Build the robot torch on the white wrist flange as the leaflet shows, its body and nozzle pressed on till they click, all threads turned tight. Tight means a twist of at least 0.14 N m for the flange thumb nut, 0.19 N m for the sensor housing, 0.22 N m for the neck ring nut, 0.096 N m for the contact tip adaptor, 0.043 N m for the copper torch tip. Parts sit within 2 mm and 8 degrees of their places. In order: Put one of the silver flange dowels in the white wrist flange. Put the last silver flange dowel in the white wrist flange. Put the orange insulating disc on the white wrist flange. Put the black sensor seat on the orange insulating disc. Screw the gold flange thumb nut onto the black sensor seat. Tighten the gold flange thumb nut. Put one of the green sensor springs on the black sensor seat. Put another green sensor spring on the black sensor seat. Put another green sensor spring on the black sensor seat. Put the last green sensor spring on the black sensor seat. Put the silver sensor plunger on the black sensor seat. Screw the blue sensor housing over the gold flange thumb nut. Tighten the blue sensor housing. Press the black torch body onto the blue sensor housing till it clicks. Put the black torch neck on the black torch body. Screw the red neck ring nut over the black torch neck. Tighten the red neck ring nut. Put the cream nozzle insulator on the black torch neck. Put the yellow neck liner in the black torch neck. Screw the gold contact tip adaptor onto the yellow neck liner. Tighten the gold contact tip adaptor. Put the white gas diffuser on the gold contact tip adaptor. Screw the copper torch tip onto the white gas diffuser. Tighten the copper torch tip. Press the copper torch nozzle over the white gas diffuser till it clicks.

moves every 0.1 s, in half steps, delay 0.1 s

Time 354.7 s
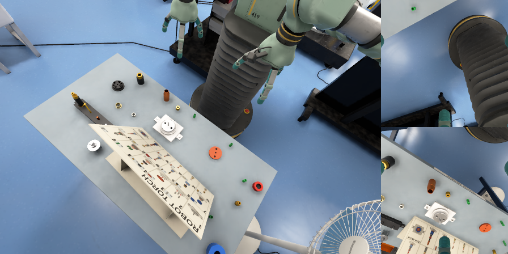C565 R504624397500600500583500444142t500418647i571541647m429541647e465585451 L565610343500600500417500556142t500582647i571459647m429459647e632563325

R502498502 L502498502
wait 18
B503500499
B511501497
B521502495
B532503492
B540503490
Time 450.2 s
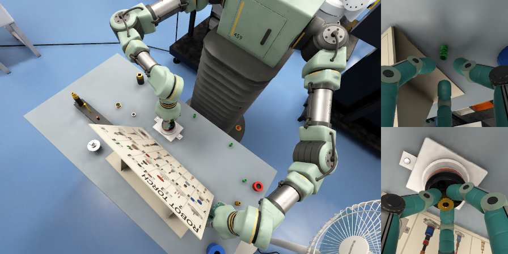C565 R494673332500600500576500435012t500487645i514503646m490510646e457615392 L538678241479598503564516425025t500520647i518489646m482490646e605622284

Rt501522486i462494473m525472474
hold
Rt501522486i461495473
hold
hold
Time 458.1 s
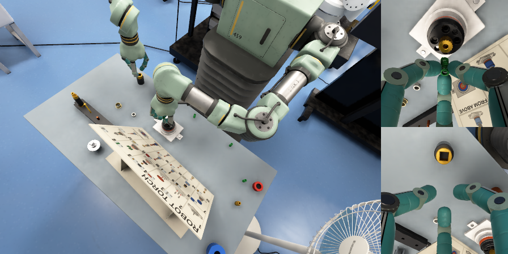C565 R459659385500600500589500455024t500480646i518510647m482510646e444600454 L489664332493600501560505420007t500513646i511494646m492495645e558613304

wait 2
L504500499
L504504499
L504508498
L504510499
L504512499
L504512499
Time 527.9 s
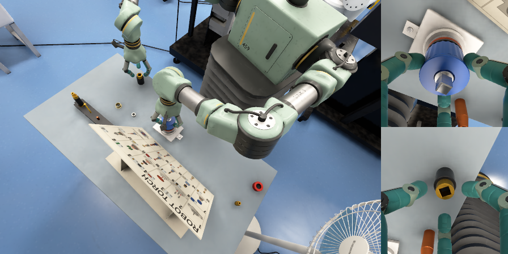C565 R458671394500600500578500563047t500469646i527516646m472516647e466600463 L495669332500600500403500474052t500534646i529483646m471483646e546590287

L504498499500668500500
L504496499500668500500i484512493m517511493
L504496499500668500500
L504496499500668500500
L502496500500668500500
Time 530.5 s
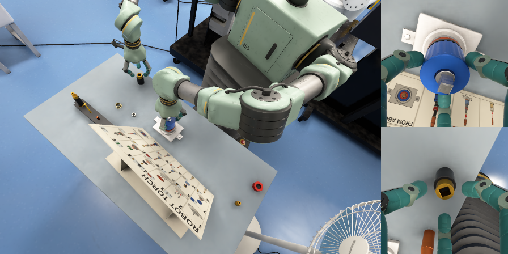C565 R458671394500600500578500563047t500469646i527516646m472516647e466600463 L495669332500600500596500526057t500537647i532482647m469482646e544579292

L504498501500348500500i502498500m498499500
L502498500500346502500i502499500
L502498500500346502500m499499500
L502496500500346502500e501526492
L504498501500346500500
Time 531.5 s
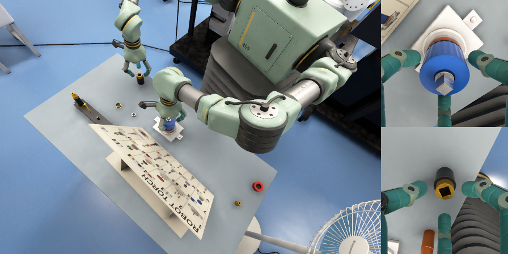C565 R458671394500600500578500563047t500469646i527516646m472516647e466600463 L495669332500600500434500576064t500540647i535480647m465480646e545586289

L502496500500346500500
L502498502500346500500
L502498500500346500500
L504498499500346500500
L502498500500346500500
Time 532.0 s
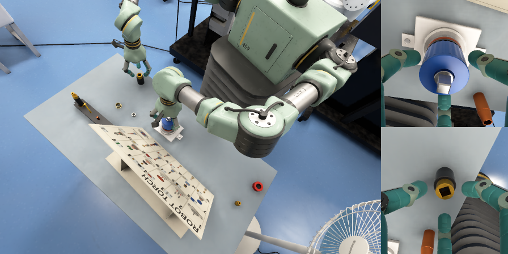C565 R458671394500600500578500563047t500469646i527516646m472516647e466600463 L495669332500600500401500485064t500540647i535480647m465480646e545590288

L504498499498346500500
L502498502500346500500
L502496500500346500500
L502496500500348500500
L504498499500348500500
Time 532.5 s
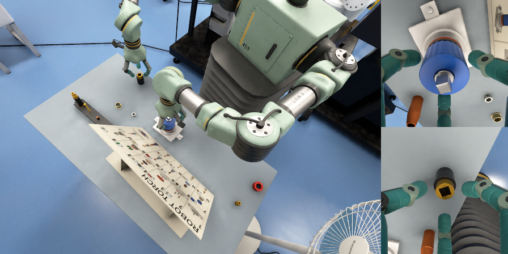C565 R458671394500600500578500563047t500469646i527516646m472516647e466600463 L495669332500600500461500408064t500540647i535480647m465480646e546595286

L504498499500348500500
L504498499500346500500
L502498500500352500500t500496500i496502500m503502500
L502498500500386500500t500495500m504502500
L502498500500424500500t500495500i495502500m504502500
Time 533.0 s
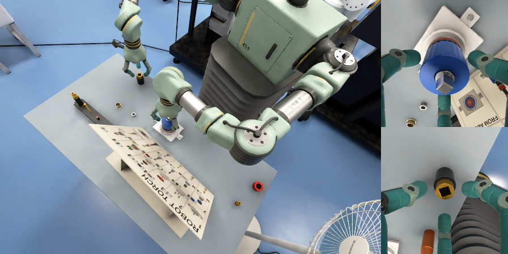C565 R458671394500600500578500563047t500469646i527516646m472516647e466600463 L495669332500600500557500418063t500539647i535480647m466480646e547602286

Lt500495500i496502500m504502500
Lt500501500i496502500m504502500
Lt500501500i499500500m500501500
Lt500494499i493504498m506504499
Lt500487497i486508495m513508496
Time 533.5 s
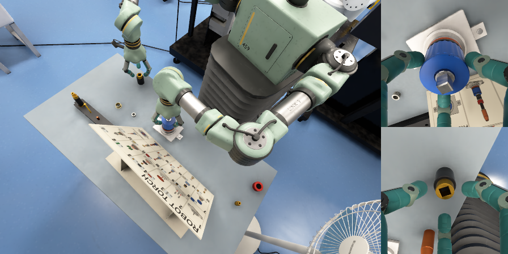C565 R458671394500600500578500563047t500469646i527516646m472516647e466600463 L495669332500600500581500441056t500536647i531483647m470482647e547605286

Lt500483495i481511492m518511493
L504498499500508500500t500485495i481510493m518511493
L502498500500548500500
L502496500500596500500
L502496500500636500500m518510493
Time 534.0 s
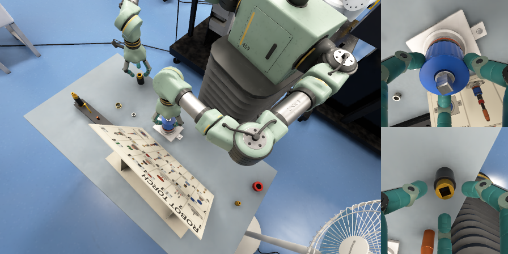C565 R458671394500600500578500563047t500469646i527516646m472516647e466600463 L495669332500600500578500437052t500534646i529483646m470483646e547604286

L502496500500658502500
L502498500500664500500
L502496500500668500500
L502496500500668500500
L502496500500668500500
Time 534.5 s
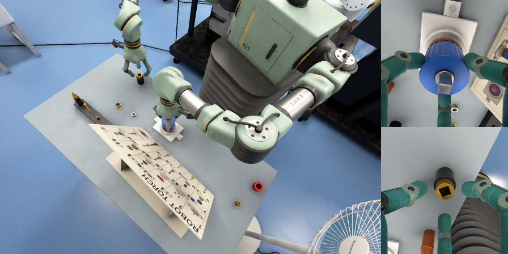C565 R458671394500600500578500563047t500469646i527516646m472516647e466600463 L495669332500600500503500400052t500534646i529483646m471483646e546597286

L504496499500668500500
L504498499500668500500
L504496499500668500500
L504496499502668500500
L502496500500668500500m518509493
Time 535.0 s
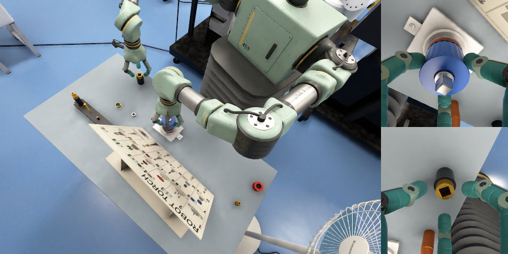C565 R458671394500600500578500563047t500469646i527516646m472516647e466600463 L495669332500600499407500463052t500533646i529483646m470483646e545590288

L502498500500668500500
L502496500500668500500
L504498499500668500500
L504496499500668500500
L504496499500668500500
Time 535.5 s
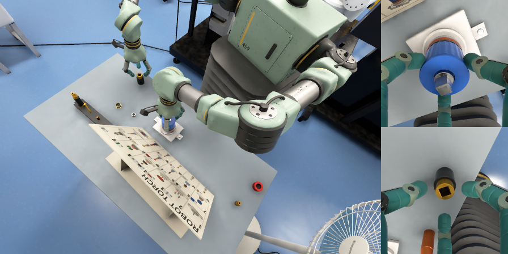C565 R458671394500600500578500563047t500469646i527516646m472516647e466600463 L495669332500600500419500558052t500533646i529483646m470483646e545585289

L502496500500668500500
L502496500500668500500
L502496500500668500500
L504496499500668500500
L502498500500668500500m519508493
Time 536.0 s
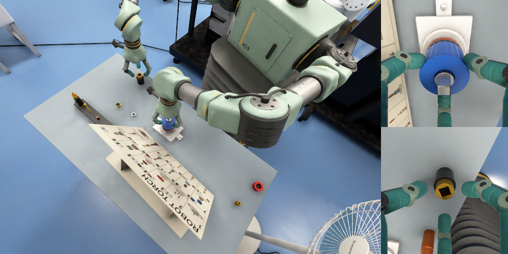C565 R458671394500600500578500563047t500469646i527516646m472516647e466600463 L495669332500600500526500596052t500533646i529483646m470483646e544581291

L502498500500668500500
L502496500500668500500
L502496500500660500500
L502496500500620500500
hold
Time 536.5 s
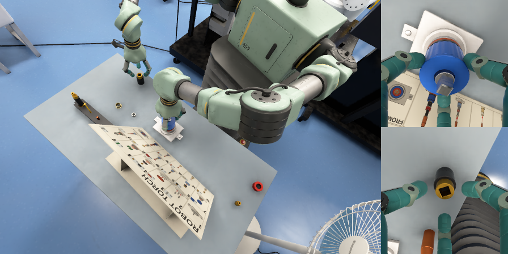C565 R458671394500600500578500563047t500469646i527516646m472516647e466600463 L495669332500600500598500520052t500533646i529483646m471482646e544579292

hold
hold
hold
hold
L502496500500496500500t500490497i486507496m514507496
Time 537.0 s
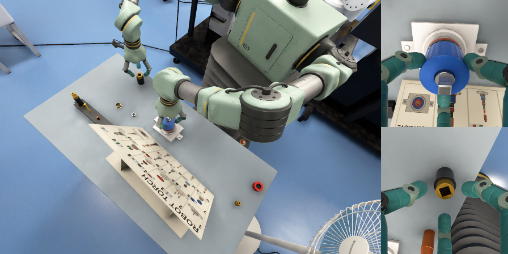C565 R458671394500600500578500563047t500469646i527516646m472516647e466600463 L495669332500600500599500489052t500533646i529483646m471482646e544578292

L502498500500486500500t500496499i495502499m505502499
L502498500500450500500t500501500i501500500m499500500
L502498500500408500500t500502500i502499500m498499500
L504498499500374500500t500503500i502498500m497498500
L504498499500358500500t500504500i503497500m496498500
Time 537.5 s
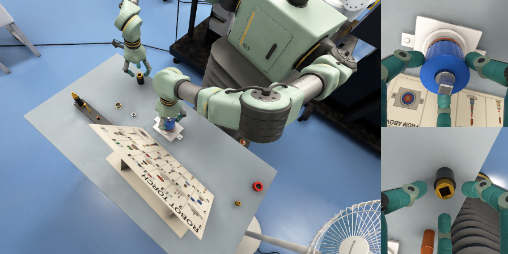C565 R458671394500600500578500563047t500469646i527516646m472516647e466600463 L495669332500600500599500517056t500536647i532483647m469481646e544579292

L504498499500352500500t500504500i503497500
L504498499500350500500
L504498499500350500500
L504496499500350500500
L502496500500350500500
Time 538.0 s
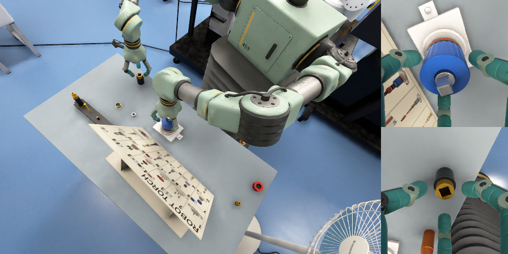C565 R458671394500600500578500563047t500469646i527516646m472516647e466600463 L495669332500600500550500587064t500540647i534480647m466480646e544581291

L502498502500350500500
L502498500498348500500e503524492
L504498499498348500500
L504496499498348500500
L504498499500350500500
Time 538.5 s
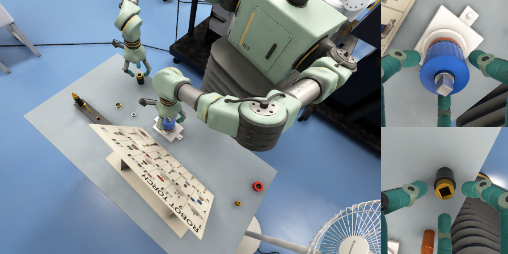C565 R458671394500600500578500563047t500469646i527516646m472516647e466600463 L495669332500600500454500589064t500541647i535480647m466480646e545584290

L502498500500350502500
L502498500500350502500
L502498502500350500500
L504498501500350500500
L504496499500348500500
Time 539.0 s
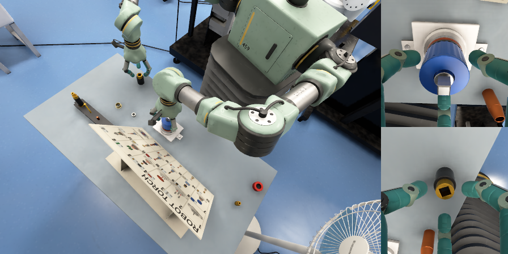C565 R458671394500600500578500563047t500469646i527516646m472516647e466600463 L495669332500600500400500500064t500541647i535480647m466480646e545588288

L504498499500354500500t500496500i496502500m503502500
L502498500500388500500t500495500i496503500m504503500
L502498500500426500500t500495500i496503500
L502498500500462500500t500495500i496503500m504503500
Lt500495500i496502500m504502500
